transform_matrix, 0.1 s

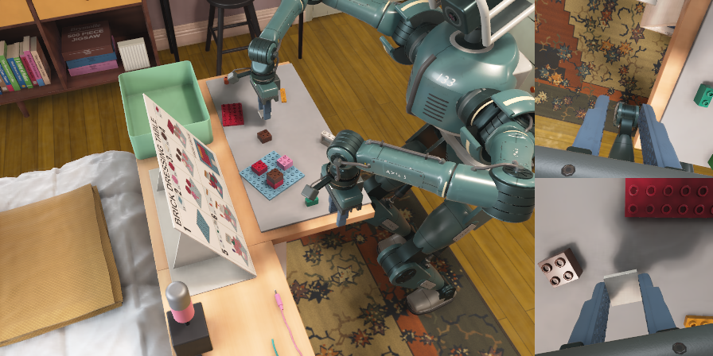R 493 -223 54, 0 0 -100, 6 -100 0, 30. L 460 243 120, 0 0 -100, 4 -100 0, 31. Base. Camera 789 861 1028, -17 -64 -75, -96 29 -3
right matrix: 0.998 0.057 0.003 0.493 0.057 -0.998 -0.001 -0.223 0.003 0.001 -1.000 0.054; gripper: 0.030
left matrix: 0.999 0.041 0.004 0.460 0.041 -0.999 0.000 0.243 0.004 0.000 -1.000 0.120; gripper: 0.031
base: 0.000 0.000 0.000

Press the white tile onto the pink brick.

right matrix: 0.988 0.155 0.003 0.493 0.155 -0.988 0.001 -0.171 0.003 0.000 -1.000 0.063; gripper: 0.000
